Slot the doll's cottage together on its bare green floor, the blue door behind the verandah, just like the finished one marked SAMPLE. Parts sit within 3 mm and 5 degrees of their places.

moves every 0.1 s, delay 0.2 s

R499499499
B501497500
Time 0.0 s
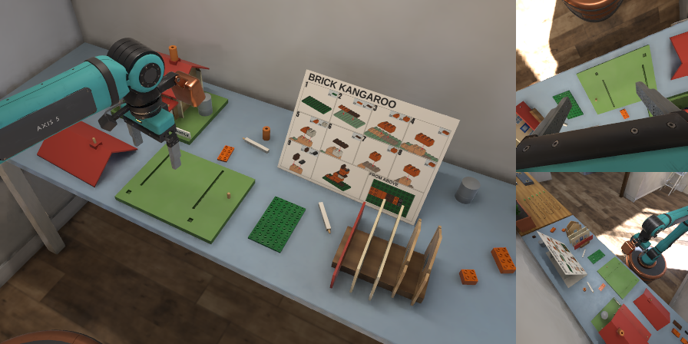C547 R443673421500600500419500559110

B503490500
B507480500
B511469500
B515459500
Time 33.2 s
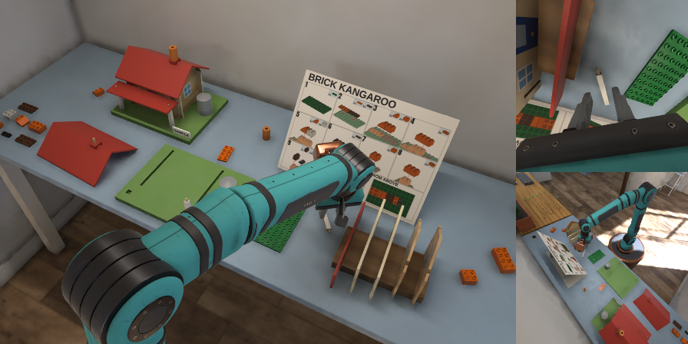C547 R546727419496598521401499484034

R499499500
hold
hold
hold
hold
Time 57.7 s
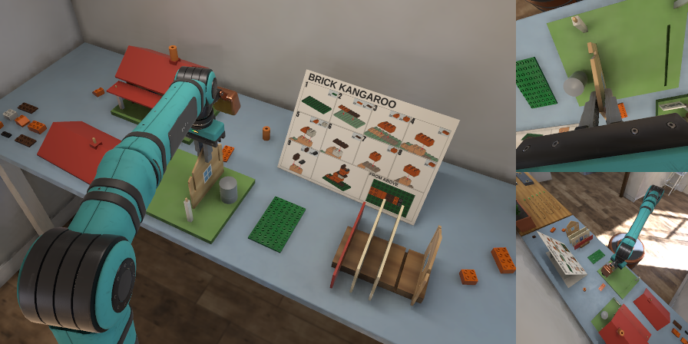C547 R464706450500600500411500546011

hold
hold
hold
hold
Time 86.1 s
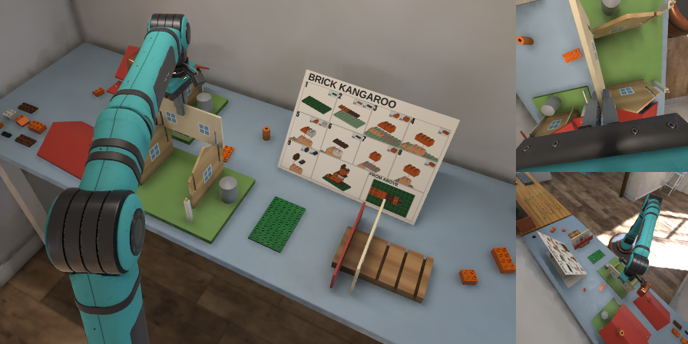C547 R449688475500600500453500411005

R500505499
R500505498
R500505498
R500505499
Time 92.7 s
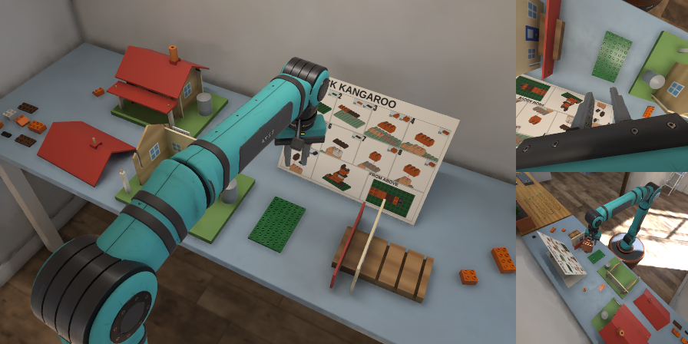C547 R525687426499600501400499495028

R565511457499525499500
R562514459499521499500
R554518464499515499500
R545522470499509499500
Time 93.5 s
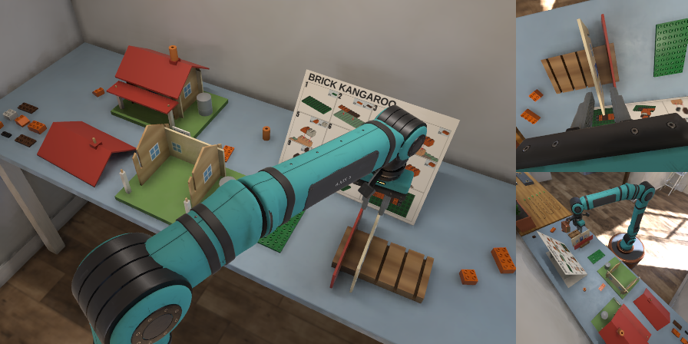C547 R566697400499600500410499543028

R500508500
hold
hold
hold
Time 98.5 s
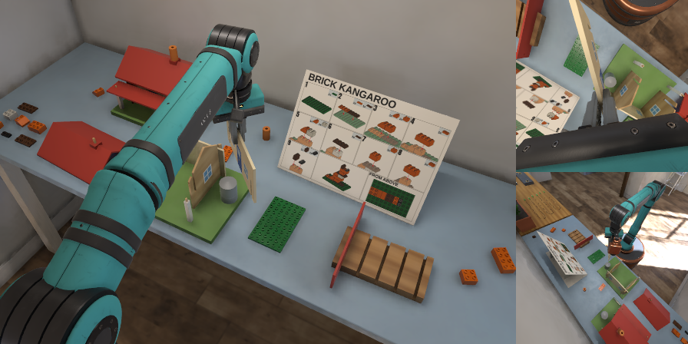C547 R485669429501600500407501463005

R426503528500465502500
R428505527500467501500
R434508524500472501500
R440510521500479501500
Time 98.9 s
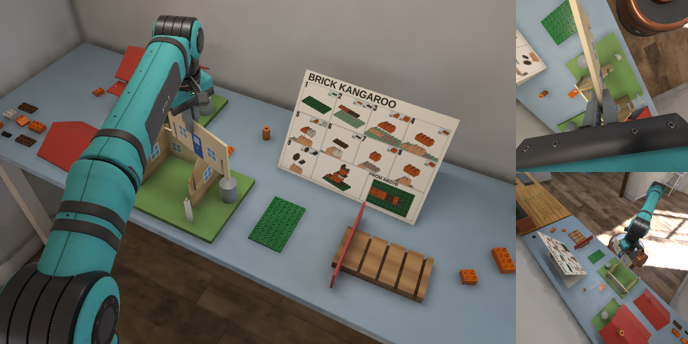C547 R458669439501600500432501426005

R452514517500487501500
R464518513500493501500
R479523507
R490526503
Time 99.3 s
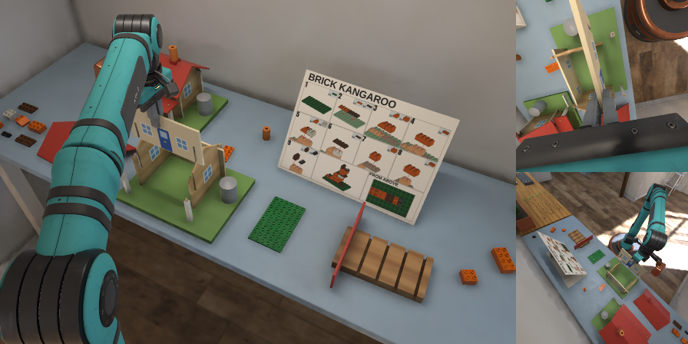C547 R438673447501600500452500412005

R498521500
R500515499
hold
hold
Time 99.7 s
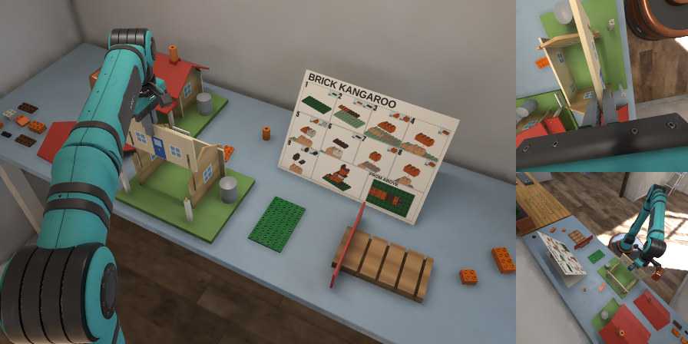C547 R434682448500600500453500412005

R500499499500499500500
hold
hold
hold
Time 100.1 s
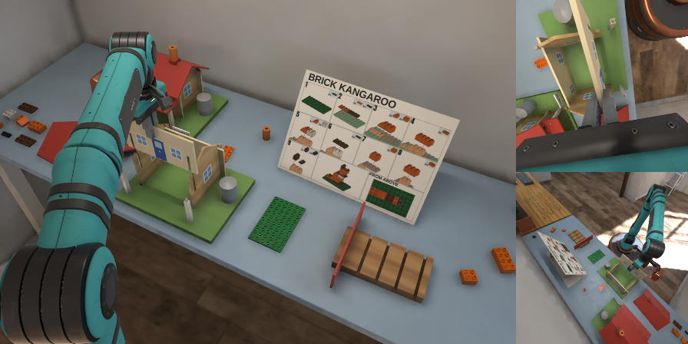C547 R434684448500600500454500411005

R500499497
R501500497
R501502497
R501503498
R500504499
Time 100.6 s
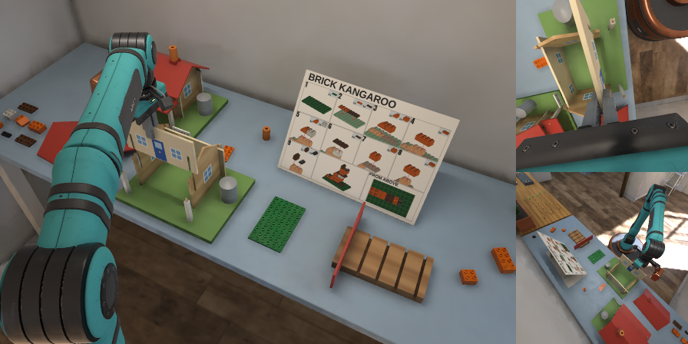C547 R434684448500600500454500411005

R500505499
R500505499
R500505499
R500505499
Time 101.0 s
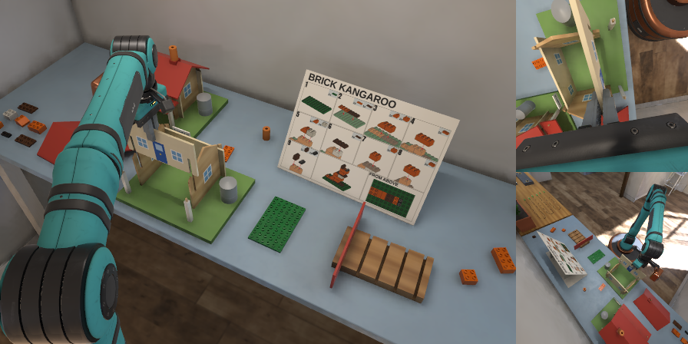C547 R434686448500600500454500411005

R500505499
R500505498
R500505498
R500505498
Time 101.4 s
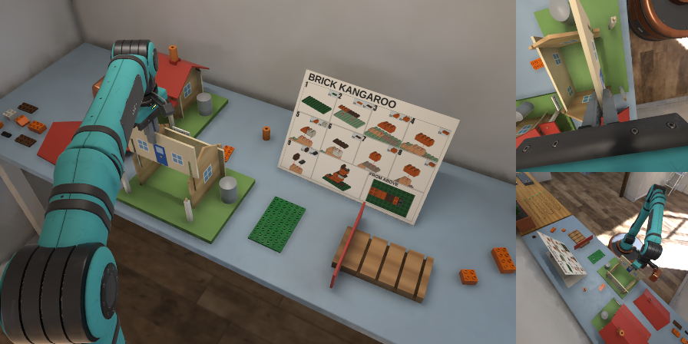C547 R434688448500600500454500411005

R500505499
R501505499
R501505499
R501505498
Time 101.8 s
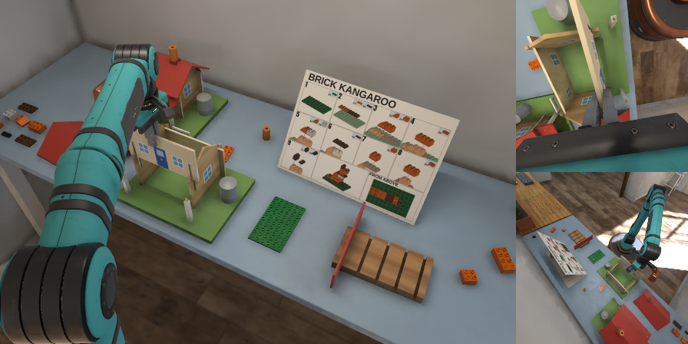C547 R434691448500600500454500411005

R500505498
R500506498
R500506499
R500505499
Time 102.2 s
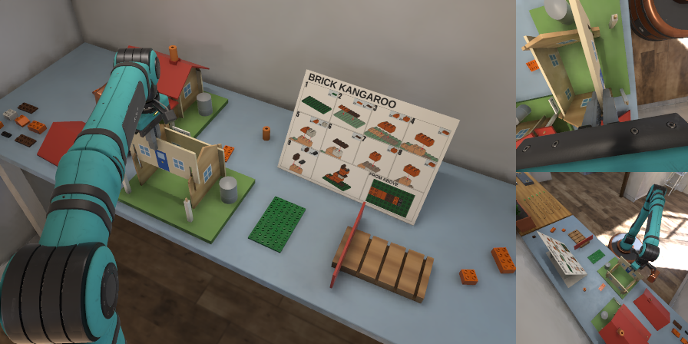C547 R434693448500600500454500411005

R500505499
R500505499
R500505499
R500505499
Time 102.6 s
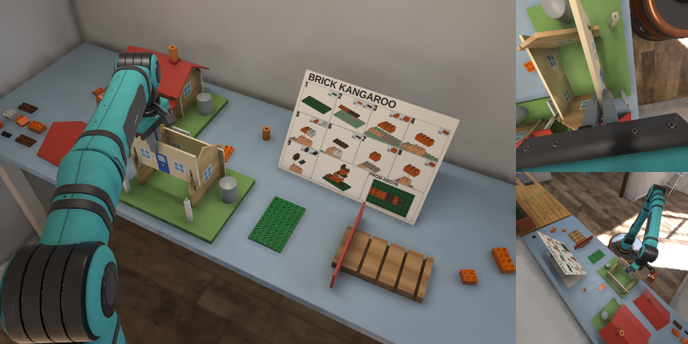C547 R434696448500600500454500411005

R500505498
R500505498
R500505498
R500505499
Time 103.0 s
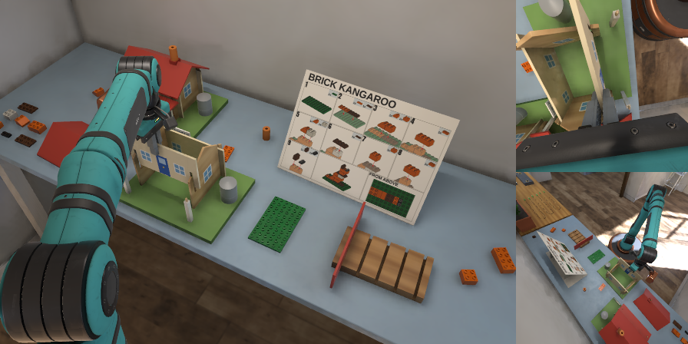C547 R434698448500600500454500411005

R500505499
R501505499
R501505499
R500505499
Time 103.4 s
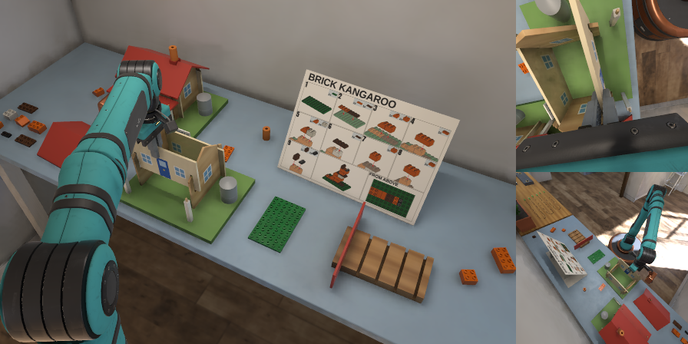C547 R434701448500600500454500411005

R500504499
R500502498
R500501498
R500501499
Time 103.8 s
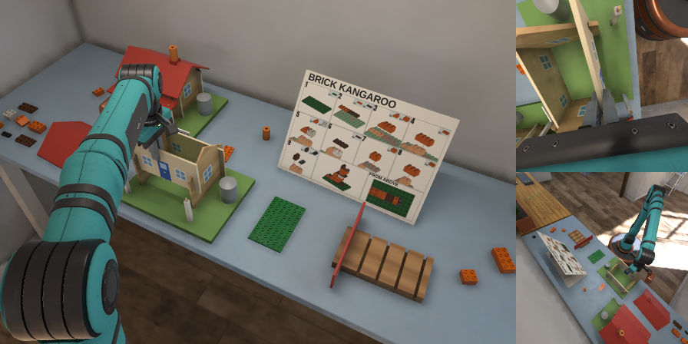C547 R434703448500600500454500411005

R500501499
R501501499
R501501499
hold
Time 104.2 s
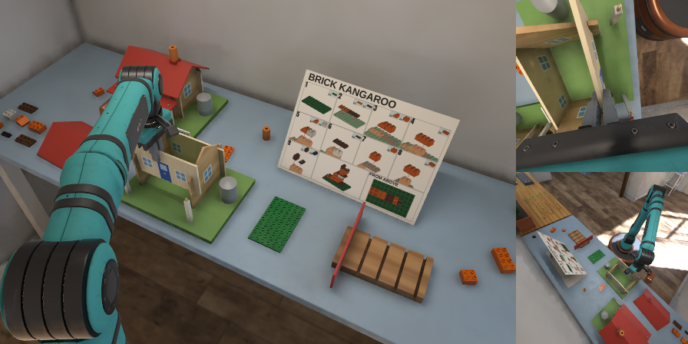C547 R434704448500600500454500411005

R500500499
hold
hold
hold
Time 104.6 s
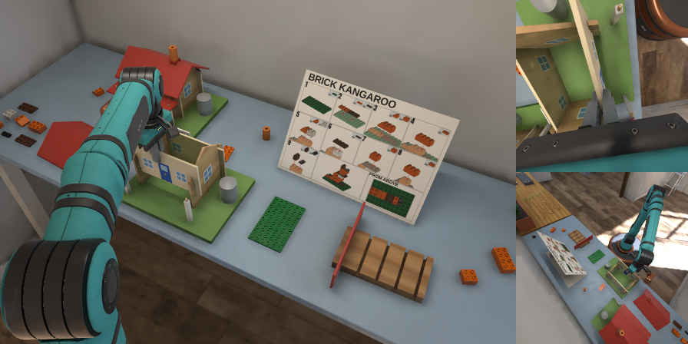C547 R434705448500600500454500411005

hold
hold
R501498497
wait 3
R501503498500500500508
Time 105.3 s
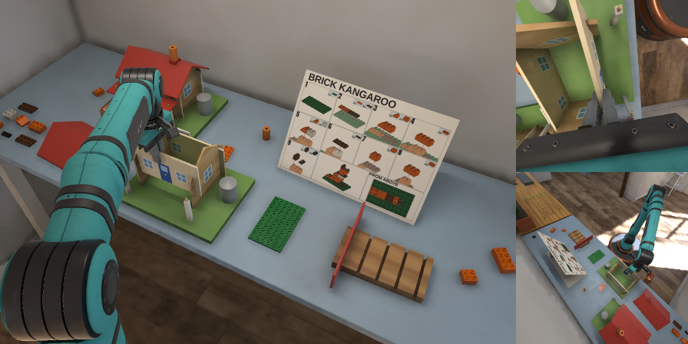C547 R434705448500600500454500411005

R501508498
R500515499
R500518499
R499521500
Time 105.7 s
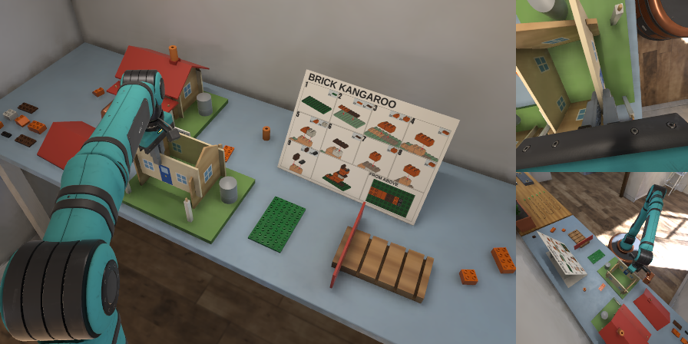C547 R435707448500600500454500411006

R500519499
R500516499
R500511499501500500510
R500505499501500500505
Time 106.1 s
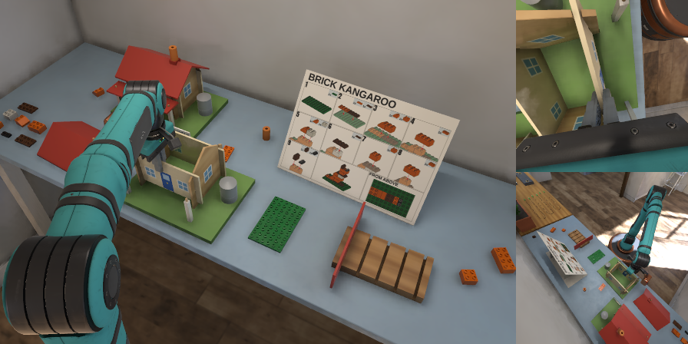C547 R434715448500600500454500411006

hold
hold
hold
hold
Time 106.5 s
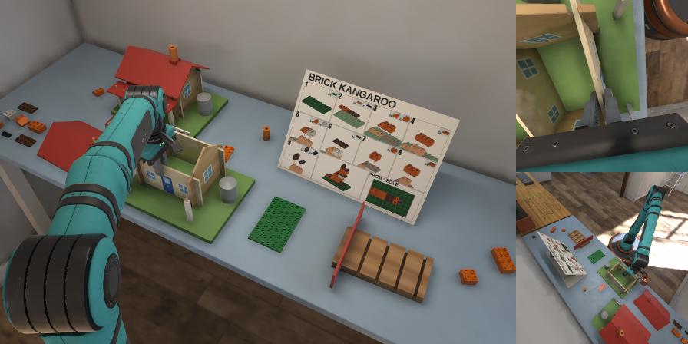C547 R434717448500600501454500411011

hold
R500493499500500500511
R500485498
R501472498
R502463498
R507460493500501500500
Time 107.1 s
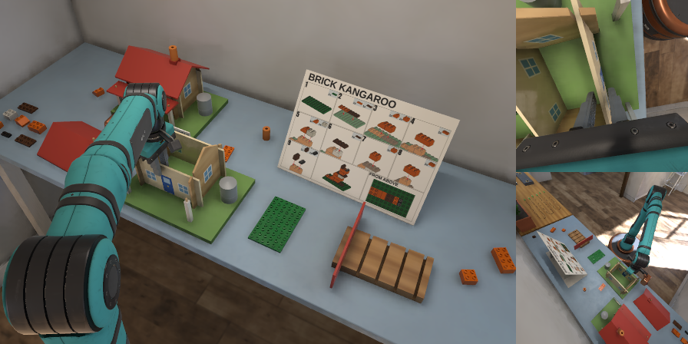C547 R434714448500600500454500411022

R515464486500502500504
R530471473499506501500
R543478463498510501500
R553485454496517501500
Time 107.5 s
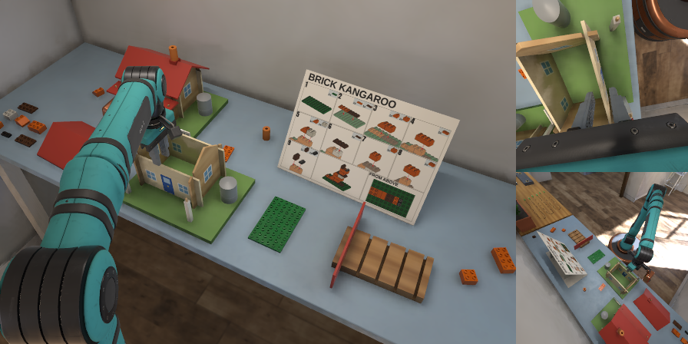C547 R438701445500600500453500412026

R557491451495523501500
R561495451493527501500
R564497455492529501500
R568497461492529500500
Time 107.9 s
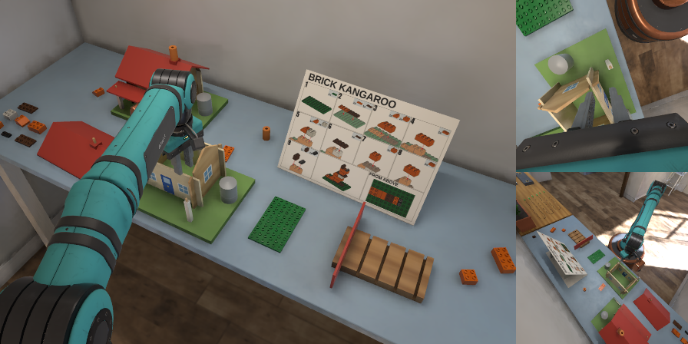C547 R456696430497600496435495424026

R571497468492530499500
R574497475491530498500
R575497482491529498500
R577497488491529497500
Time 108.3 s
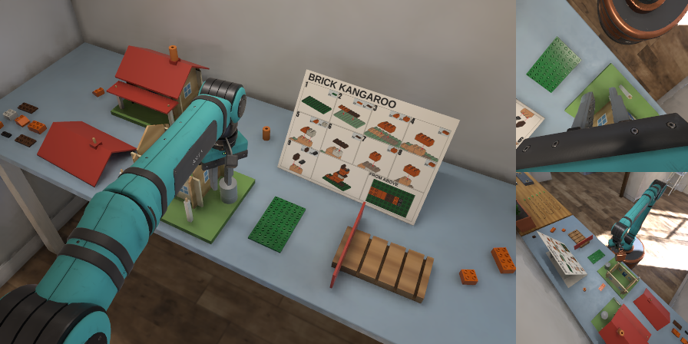C547 R481695416493599489412489454026

R577498492491529497500
R578500492490529496500
R577503491490528496500
R576507487490528495500
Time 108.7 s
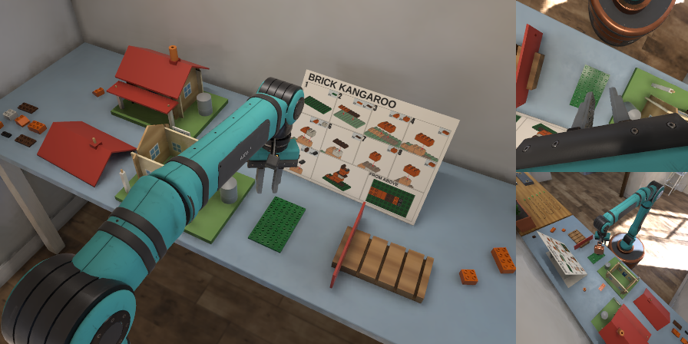C547 R508695413489598481401487490026

R575511484490527494500
R571516480491525494500
R565521478492520495500
R554526479494514496500
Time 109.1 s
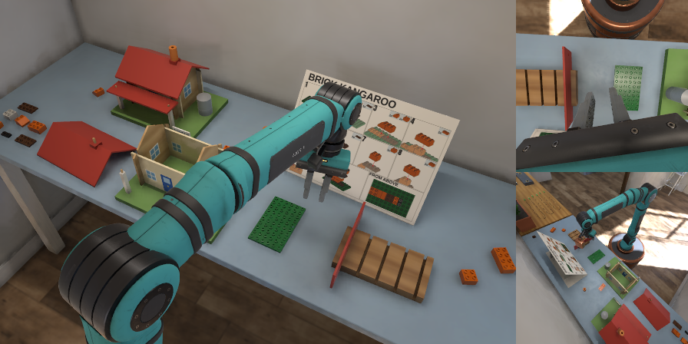C547 R535697408486596474404493525026

R543530483496509497500
R527532489497505498500
R515530494
R505523498
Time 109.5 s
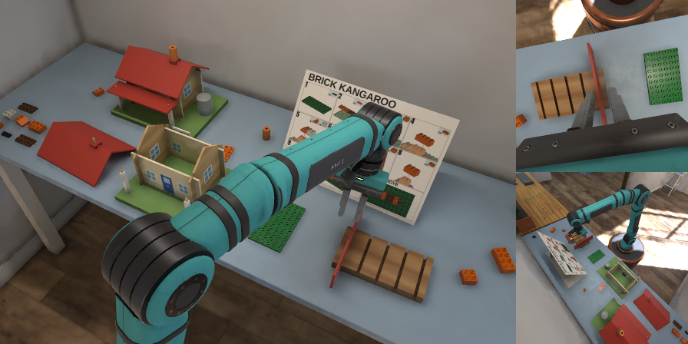C547 R554707402485594470409499542026

R501515499
hold
hold
hold
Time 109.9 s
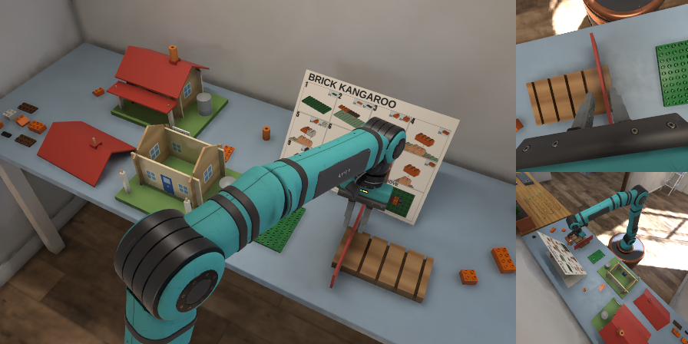C547 R557715401485594469410500543026

R500499500
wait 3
R498499500
R498499501
hold
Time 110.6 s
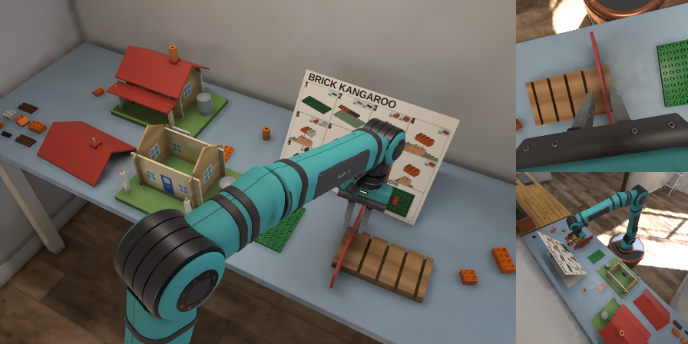C547 R557716401485594469410500543026

R499499500
hold
hold
R499504499
R499510499
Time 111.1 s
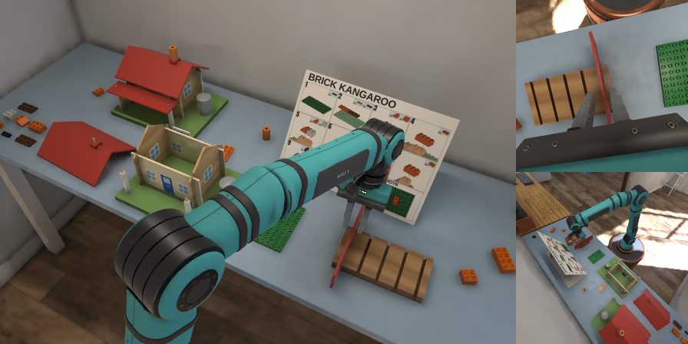C547 R557716401485594469410500543026

R499521499
R499528499
R499530499
R499527500
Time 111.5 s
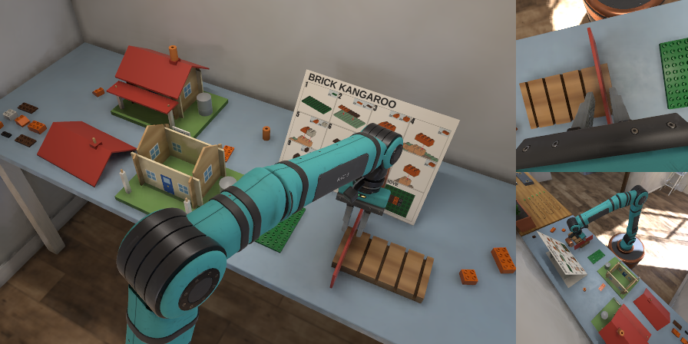C547 R557721401485594469410500543026

R499519500
R499513500
hold
hold
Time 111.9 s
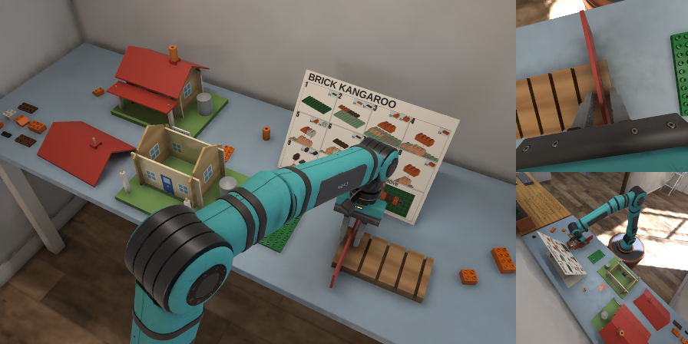C547 R556730401485594469410500543026

hold
R499499499500500500474
hold
hold
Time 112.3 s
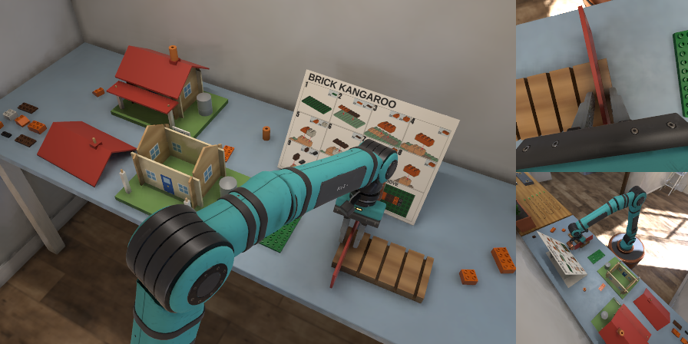C547 R557731401485594469410500543026

hold
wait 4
R499493500
R499485499
R499471499
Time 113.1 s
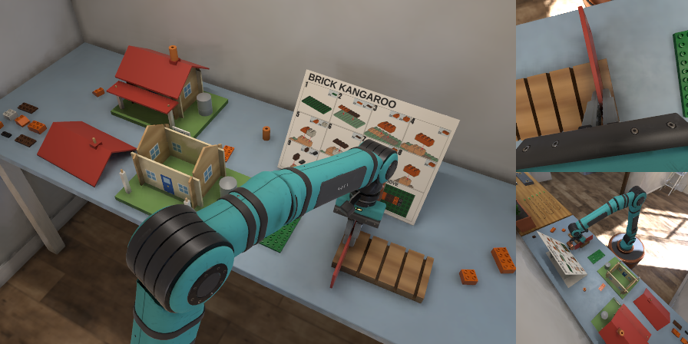C547 R557731401485594469410500543005

R497460500
R488454502
R475454505
R456460508
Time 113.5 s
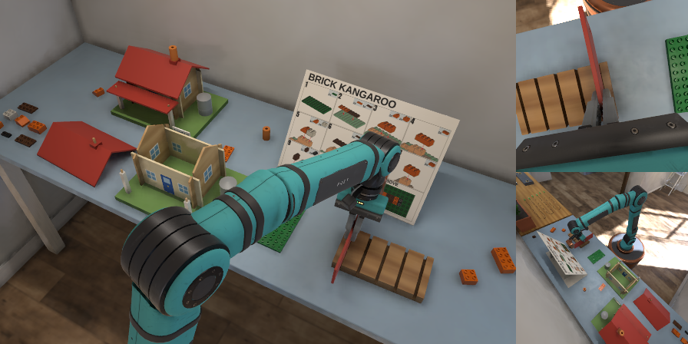C547 R556723401485594469410500543005

R441466511
R429474511
R425480509501499500500
R423487505506496497500
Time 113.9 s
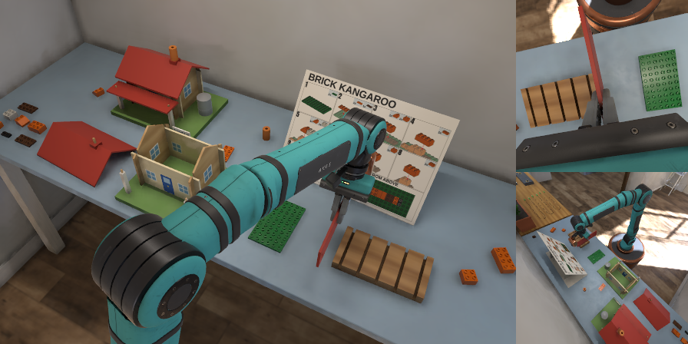C547 R543709403486594469410501543005

R425492502512491493500
R429495500519484486500
R434497500524478481500
R438499501526474476500
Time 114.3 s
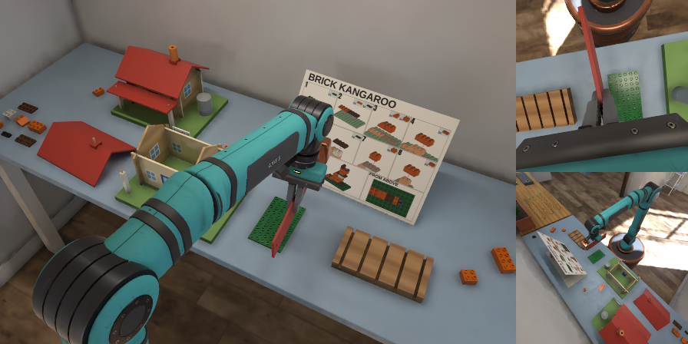C547 R517703406491596473408502538005

R441499502525473474500
R445499504522475473500
R449498507520477473500
R452497510517479473500
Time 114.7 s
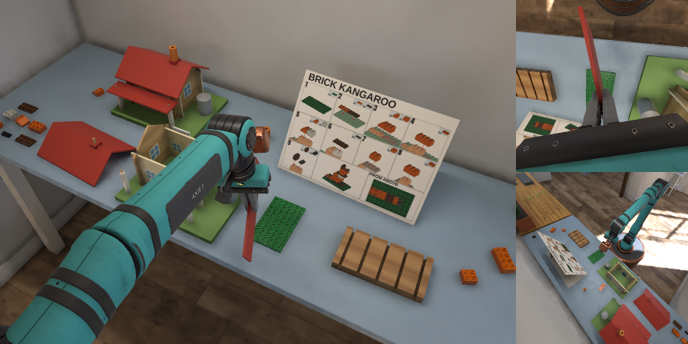C547 R494703406521598504403521513005

R454497513515481473500
R455496515513483473500
R456496518511484472500
R456495520510485470500
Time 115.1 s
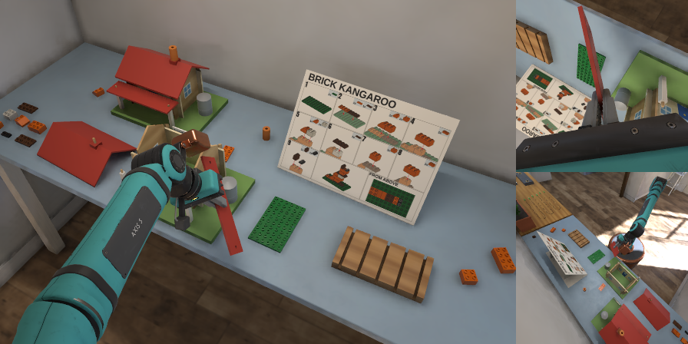C547 R477702409548582533414551496005

R455495524510486468500
R452494528510487465500
R449494532510488462500
R446496535509490461500
